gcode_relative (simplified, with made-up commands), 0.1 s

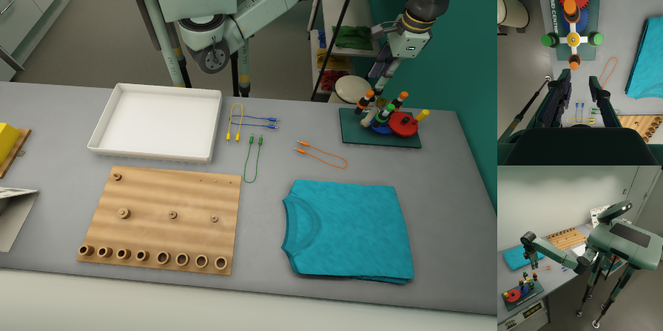R 471 456 254, 1 0 -100, 95 -31 1, 31. Base. Camera 884 -15 720, -43 10 -90, 22 98 0

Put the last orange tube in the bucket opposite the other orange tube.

G91 G1 X15.0 Y-22.5 Z9.8
